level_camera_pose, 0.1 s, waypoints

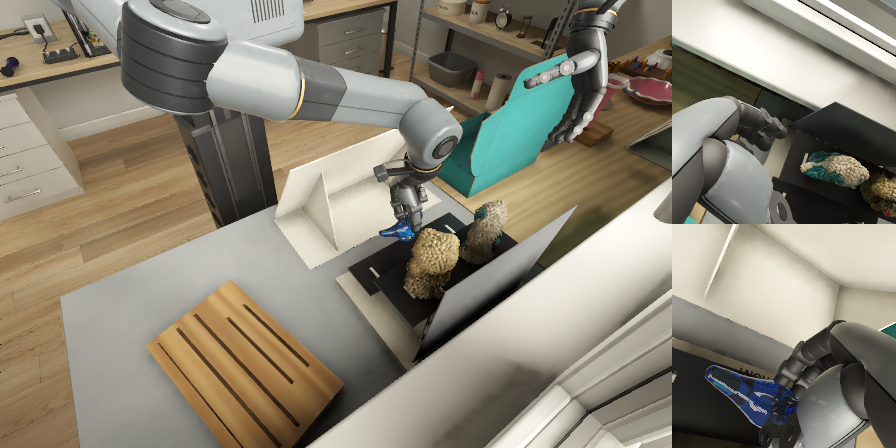R 147 511 479, 22 91 -35, -21 39 89, 30, tips 17 24 123, 26 71 124, 6 69 124, -14 42 57. L 370 311 557, -74 56 -38, -67 -67 32, 96, tips 17 13 122, 29 -106 123, 6 -107 125, -18 -107 121. Base. Camera 665, 0 73 68, 100 0 0
R537628370522591465479539589030t500500500i500500500m500500500r500500500 L593578389426556462433433532096t500500500i500500500m500500500r500500500 B500500500

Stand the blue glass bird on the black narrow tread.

R542630373526591467470540586015t502518496i499491498m500490497 L592577389425555463434433533096i500499500
